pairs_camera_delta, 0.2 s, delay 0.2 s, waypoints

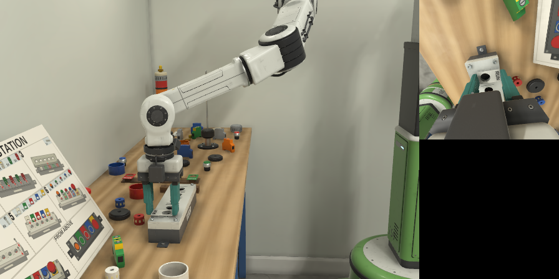R -109 159 1026, 2 97 24, -99 -1 13, 50. Base. Camera 459, -3 -97 -23

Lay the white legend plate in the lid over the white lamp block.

position x=+1 y=+4 z=+2 rotation rx=-0.1 ry=-0.9 rz=-0.2 grip=-3 | base forward=+0 left=+1 turn_left=+0.0
